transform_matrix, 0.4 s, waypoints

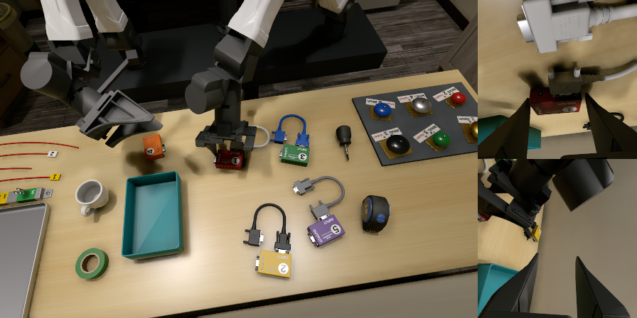R 401 -200 192, 66 73 -21, 31 -1 95, 50. L 399 -59 22, 52 -14 -84, 26 97 0, 74. Camera 746 -53 609, -48 2 -87, 14 99 -6
right matrix: -0.688 0.311 0.656 0.401 0.688 -0.008 0.726 -0.200 0.231 0.950 -0.208 0.192; gripper: 0.050
left matrix: -0.814 0.261 0.519 0.399 0.219 0.965 -0.141 -0.059 -0.537 -0.001 -0.843 0.022; gripper: 0.074

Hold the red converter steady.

right matrix: -0.688 0.311 0.656 0.401 0.688 -0.008 0.725 -0.200 0.231 0.950 -0.208 0.192
left matrix: -0.814 0.260 0.519 0.400 0.217 0.966 -0.143 -0.059 -0.538 -0.003 -0.843 0.022; gripper: 0.055
